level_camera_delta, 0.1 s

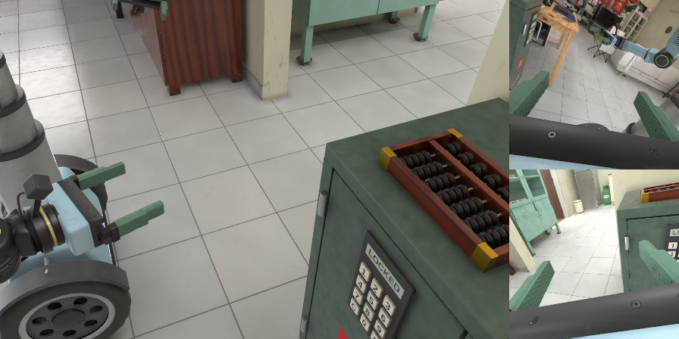R -181 469 482, 76 9 64, 65 -4 -76, 110. L -293 444 1111, 17 7 -98, -94 -29 -19, 110. Camera 1283, 0 66 75, 100 0 0

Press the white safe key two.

R500507500 L500507500
